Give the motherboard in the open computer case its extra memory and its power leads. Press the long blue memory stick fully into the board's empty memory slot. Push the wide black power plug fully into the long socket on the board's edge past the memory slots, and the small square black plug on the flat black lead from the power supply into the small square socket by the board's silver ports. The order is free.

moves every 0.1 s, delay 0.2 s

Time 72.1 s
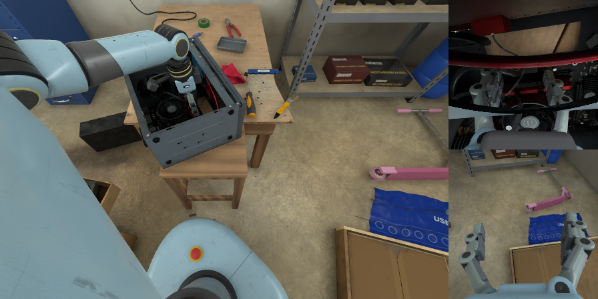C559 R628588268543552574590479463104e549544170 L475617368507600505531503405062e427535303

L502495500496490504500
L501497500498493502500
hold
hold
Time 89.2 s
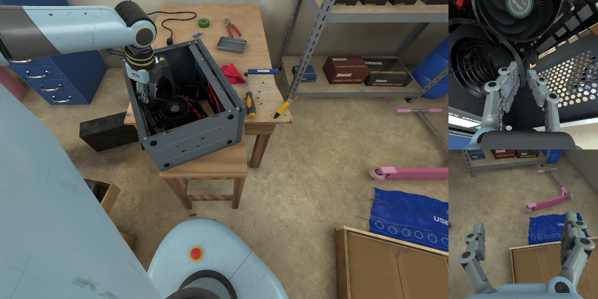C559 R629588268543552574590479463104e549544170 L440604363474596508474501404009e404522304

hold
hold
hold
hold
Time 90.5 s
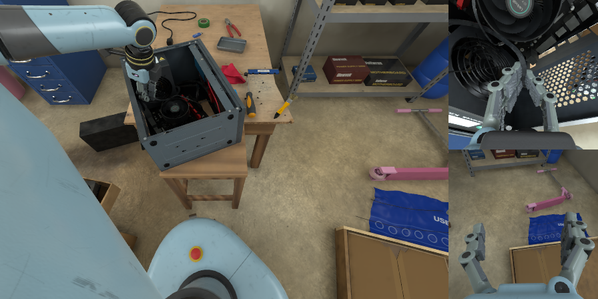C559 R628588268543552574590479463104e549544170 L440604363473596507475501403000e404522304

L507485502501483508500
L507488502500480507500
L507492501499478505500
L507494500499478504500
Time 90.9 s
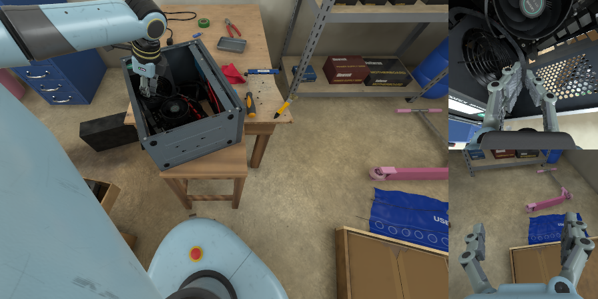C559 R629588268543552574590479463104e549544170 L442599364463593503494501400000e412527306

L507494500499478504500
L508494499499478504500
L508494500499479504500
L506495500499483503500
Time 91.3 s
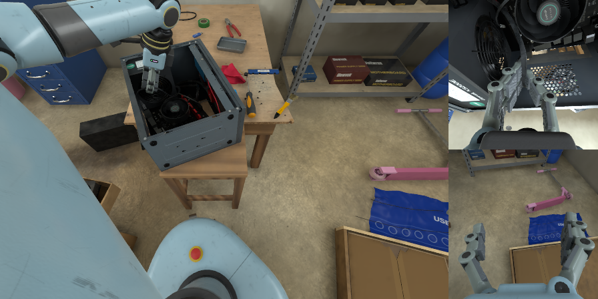C559 R629588268543552574590479463104e549544170 L445596364459591489526500404000e421529311

L504496500499487502500
L502498500500493501500
hold
hold
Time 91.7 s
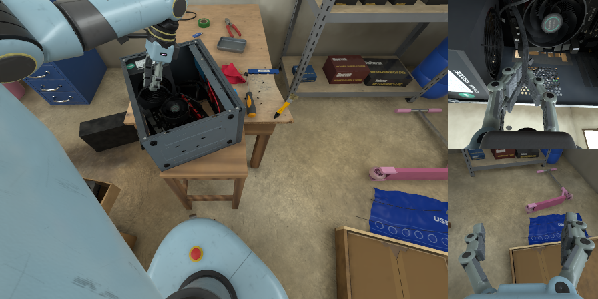C559 R628588268543552574590479463104e549544170 L448594364459589478548500412000e425529314

hold
L501500499500497500500
L503500497500492500500
L505501495500487499500
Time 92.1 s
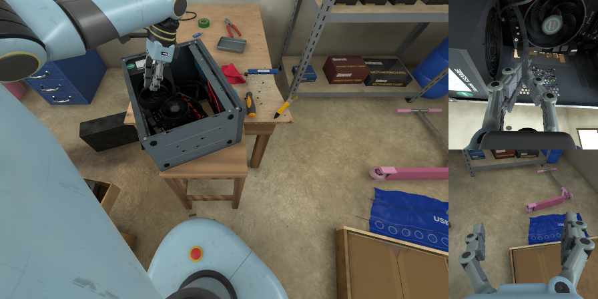C559 R628588268543552574590479463104e549544170 L448595364460589477550500413000e425529314

L506501495500484499500
L506501494500482499500
L507502494500482499500
L507502493500482499500
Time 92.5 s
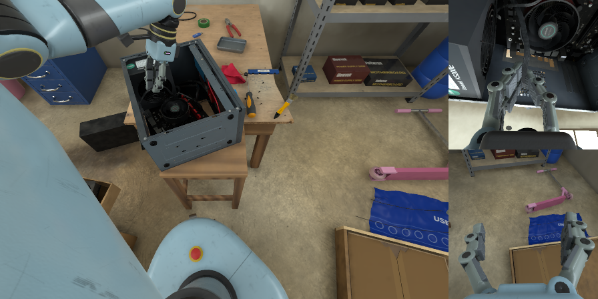C559 R629588268543552574590479463104e549544170 L451595362468589468570500428000e426529315

L507502494501482499500
L506503493501482499500
L506503493500482499500
L506504493501482499500
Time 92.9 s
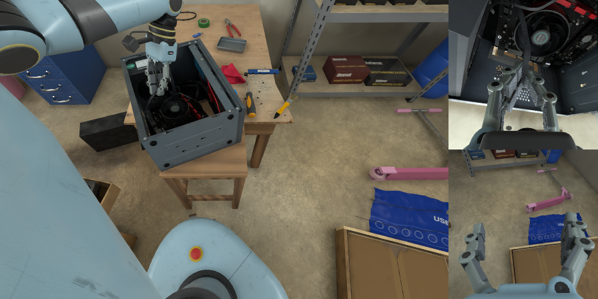C559 R628588268543552574590479463104e549544170 L454597359478590462586500449000e424528316

L507505492501482499500
L507505491501482499500
L506506491501482499500
L505508492501484499500
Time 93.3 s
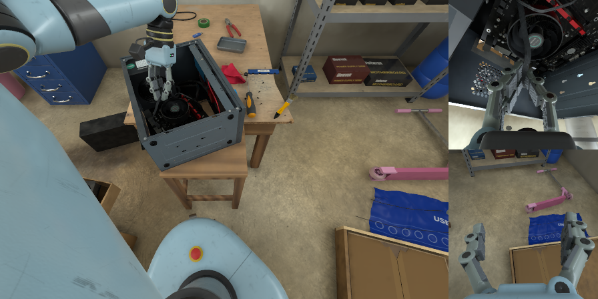C559 R629588268543552574590479463104e549544170 L457599356489591459596499473000e421527315

L504510493501487500500
L503509495500492500500
L501507497
L500504499500499499500
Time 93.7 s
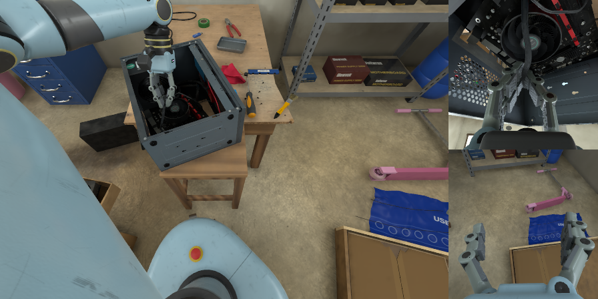C559 R629588268543552574590479463104e549544170 L458602353495591458599500488000e420527313

hold
hold
hold
L500499499500500500514
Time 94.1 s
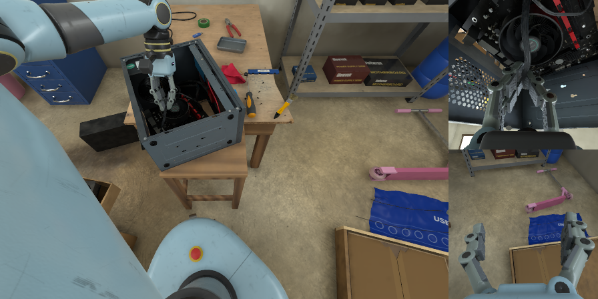C559 R629588268543552574590479463104e549544170 L458603353497591458599499489000e419527312

hold
L500500500
hold
hold
hold
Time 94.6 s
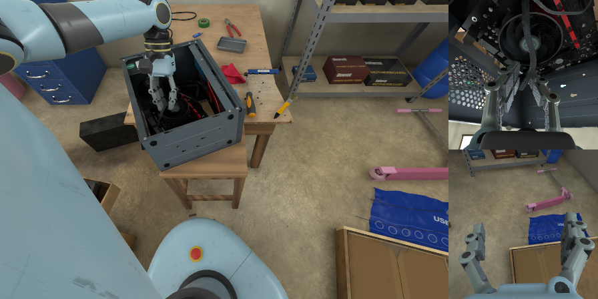C559 R629588268543552574590479463104e549544170 L458603353497591458599499489014e419527312

L500500500500500500508
L500502500
L500506500500500500513
L500509500
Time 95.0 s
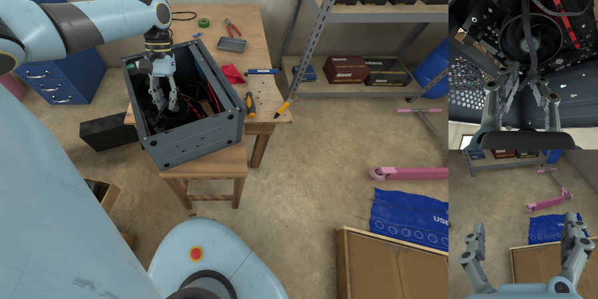C559 R629588268543552574590479463104e549544170 L458603353497591458599499489022e420528312

L500510500500500501506
L500508500
L500506500501500500500
hold
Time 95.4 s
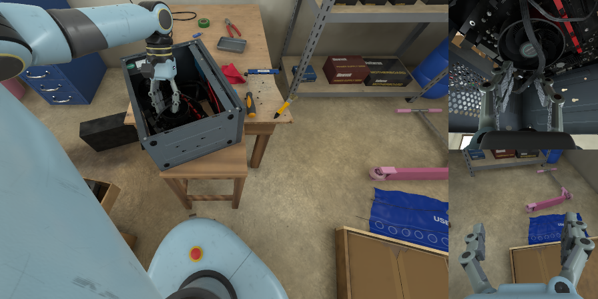C559 R628588268543552574590479463104e549544170 L458607353496591458599499489034e422529312

hold
hold
hold
L500499500501503499500
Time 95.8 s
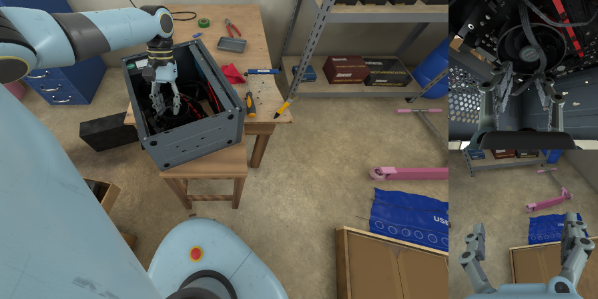C559 R629588268543552574590479463104e549544170 L458608353496591459599499489034e422529312

L500498499503506499497
L499496498505510498500
L498496497506513497500
L498496497507515497500
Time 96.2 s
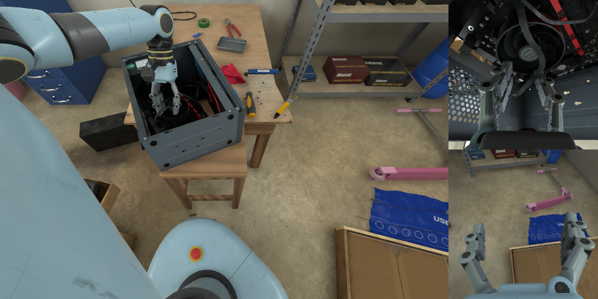C559 R629588268543552574590479463104e549544170 L458608353495592462599498483032e420529310

L499496497507515497500
L499496497507514497500
L499496497507514497497
L498496497507514497500
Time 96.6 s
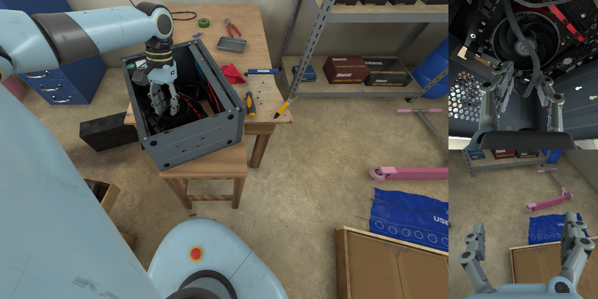C559 R629588268543552574590479463104e549544170 L458606351492596473593497463031e415528306

L498496497507515497497
L498496496507515497500
L499496497506514497500
L499497497505511497500
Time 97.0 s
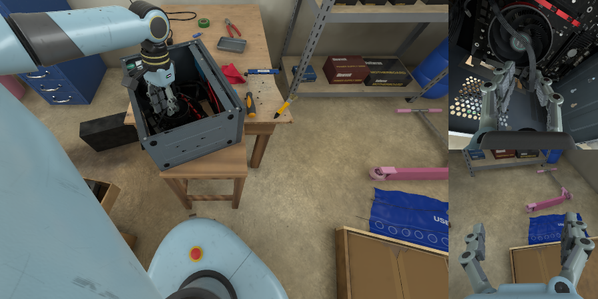C559 R628588268543552574590479463104e549544170 L457604350492598485582498443027e408526303

L499498498504508498500
L499499499502504499500
L500499500
hold
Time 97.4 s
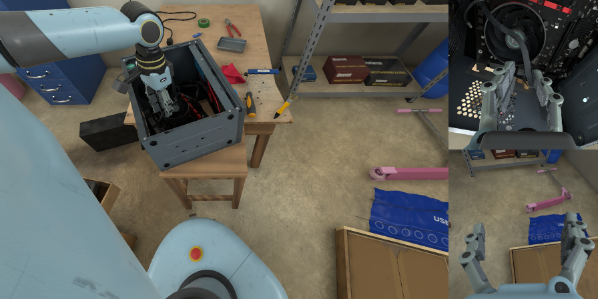C559 R628588268543552574590479463104e549544170 L456603349493600493573500432027e404524301

L500500500500500500500
hold
hold
hold
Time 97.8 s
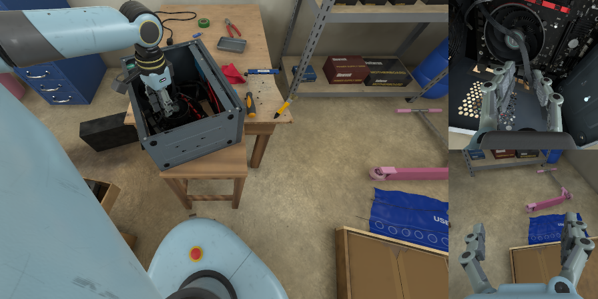C559 R629588268543552574590479463104e549544170 L456603349493600493573500432027e404524301

L501500499500500500504
L502500499500500500514
L504500499
L505501499500500500517
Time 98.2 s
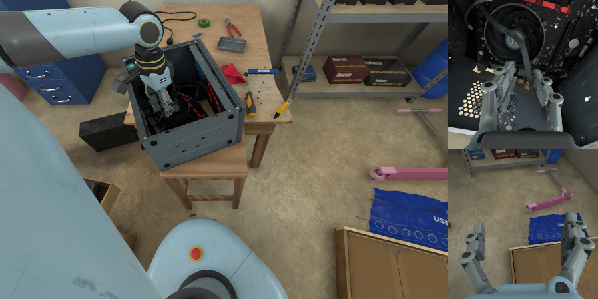C559 R629588268543552574590479463104e549544170 L457603349494600493573500432029e405524301

L506502498
L506501498500500500509
L505500499
L504500499
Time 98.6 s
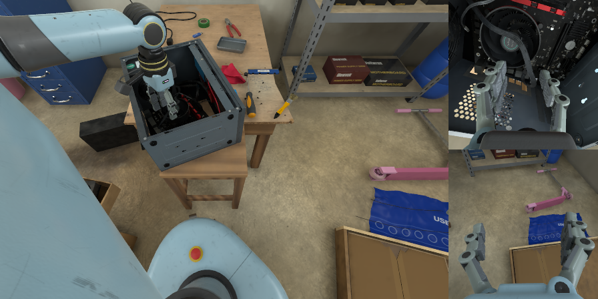C559 R628588268543552574590479463104e549544170 L459604349493600493573500432053e407526300

hold
hold
hold
hold
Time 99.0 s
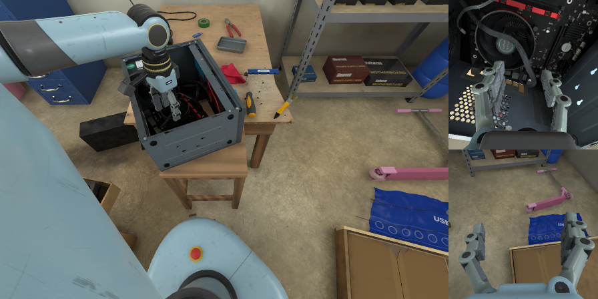C559 R628588268543552574590479463104e549544170 L460604348494600493573500432056e408527299

hold
hold
hold
L500493499500500500497
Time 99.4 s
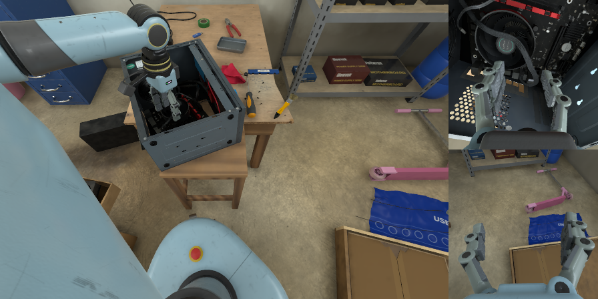C559 R628588268543552574590479463104e549544170 L460604348494600493573500432056e408527299

L501486499500499500491
L500484498500491500500
L498487498499483501495
L495493497499477502500
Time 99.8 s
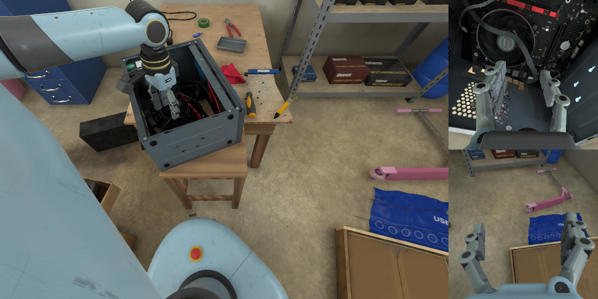C559 R628588268543552574590479463104e549544170 L460601348494600493574500433047e405525301

L493498497499474502496
L493500497499473501500
L494500497499473501495
L494499497498472502500
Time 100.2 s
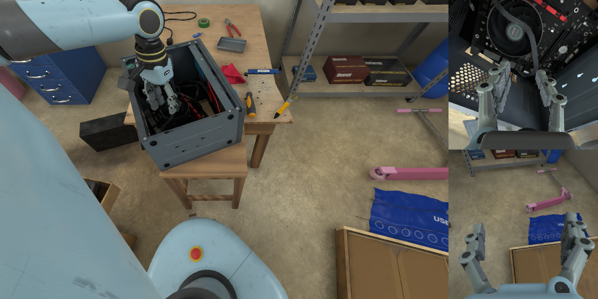C559 R628588268543552574590479463104e549544170 L458598347494599490594502466038e402521303

L493500497498472502496
L493500498499473502500
L493500497499473502496
L493499497499473502500
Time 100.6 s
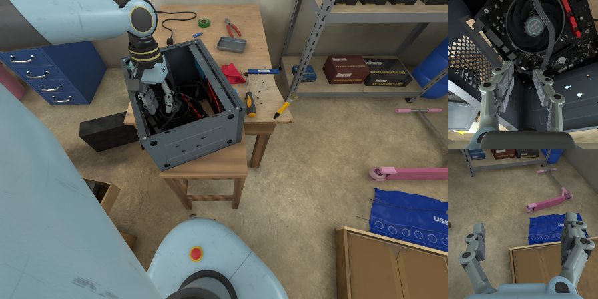C559 R629588268543552574590479463104e549544170 L455598346496599486600504501029e399518304

L494501497499474501500
L496510495499479501500
L497521493499485501500
L499527493500492500500
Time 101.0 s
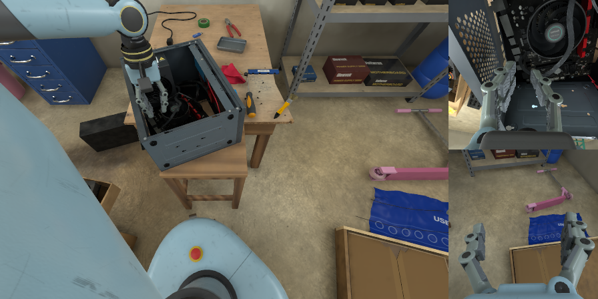C559 R628588268543552574590479463104e549544170 L452600344500599484591507541024e396515304

L501527493500498500497
L502521493
L502514495
L501509497501500500500
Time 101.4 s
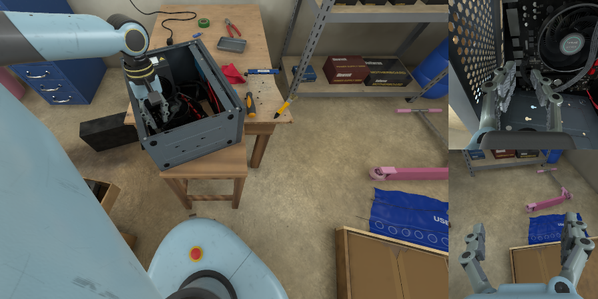C559 R629588268543552574590479463104e549544170 L453610341501599483588507547021e401523298

L501507498
hold
hold
hold
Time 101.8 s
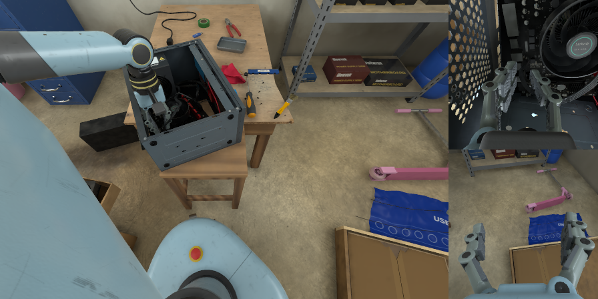C559 R629588268543552574590479463104e549544170 L453614340501599484588507547021e403525296

L499500499
hold
L500502499
L501503499
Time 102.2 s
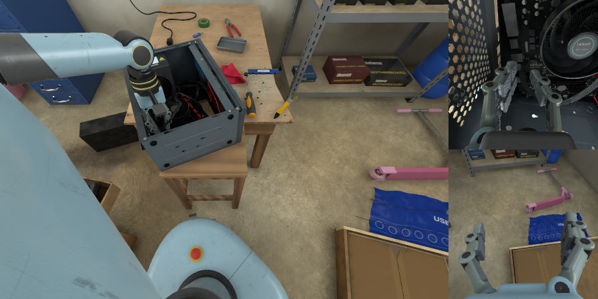C559 R628588268543552574590479463104e549544170 L453614340501599484588507547021e403525296

L501504499
L501504499
hold
L501501500
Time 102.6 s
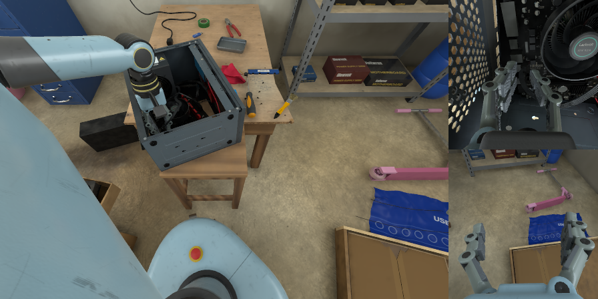C559 R628588268543552574590479463104e549544170 L453615340501599484588507547021e404526295

hold
L500500500
hold
hold
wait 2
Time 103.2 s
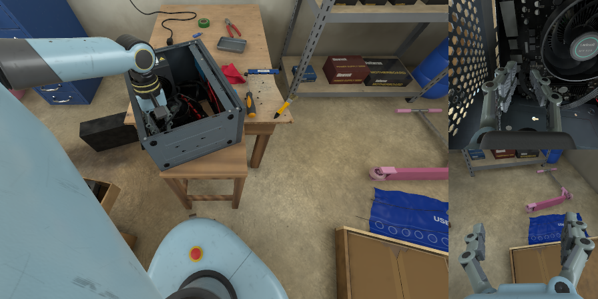C559 R629588268543552574590479463104e549544170 L453615340501599484588507547022e404526295

hold
L500500501500500500492
L500499501499500501486
hold
L500500500
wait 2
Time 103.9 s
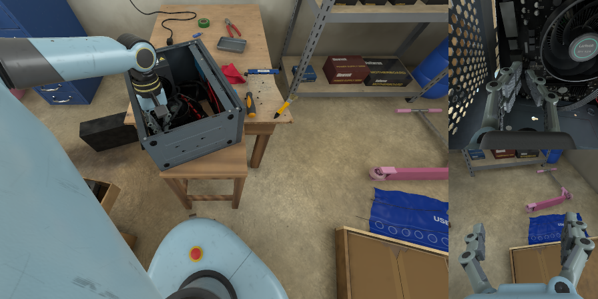C559 R629588268543552574590479463104e549544170 L453615340500598483588508547005e405526296

L500500500500500500495
hold
hold
hold
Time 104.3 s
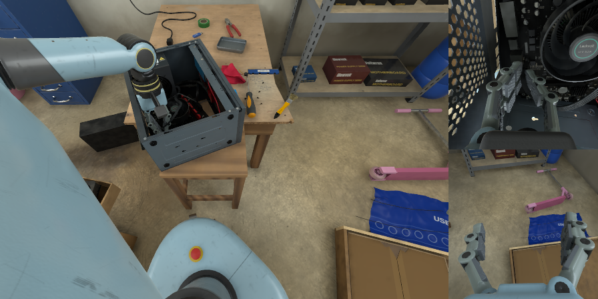C559 R628588268543552574590479463104e549544170 L453615340500598483588508547004e405527296

hold
hold
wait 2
L501495500
L502491501
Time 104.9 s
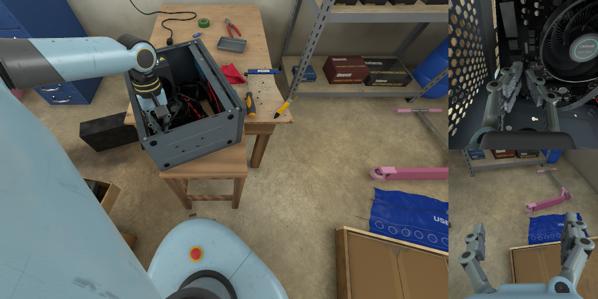C559 R628588268543552574590479463104e549544170 L453615340500598483588508547003e405527296

L503490501
L503491500
hold
hold
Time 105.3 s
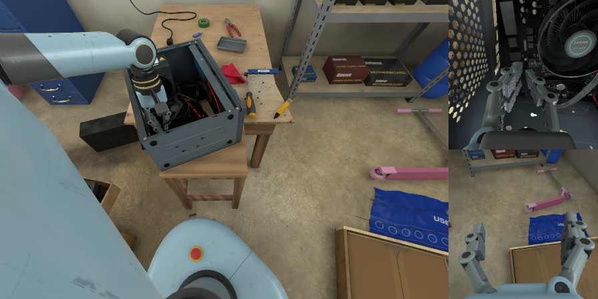C559 R629588268543552574590479463104e549544170 L454612340500599483588508547003e404525297

hold
L500499501
hold
hold
